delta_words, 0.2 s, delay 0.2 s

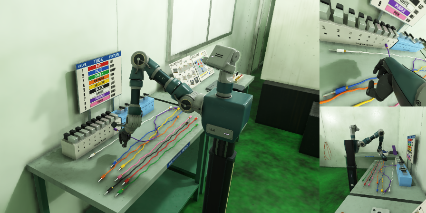R -184 905 1408, -8 99 -13, -40 9 91, 12, tips 17 28 107, 17 66 108, 6 43 74, -10 40 66, -21 39 59. Base. Camera 979, 2 42 91, 100 -4 0

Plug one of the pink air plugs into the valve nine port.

R right 11 down 10 near 107 tipnear 1 ccw 22 tipright 2 open 1t500499500i500500500m500500499r500500500l500501499 B500500500
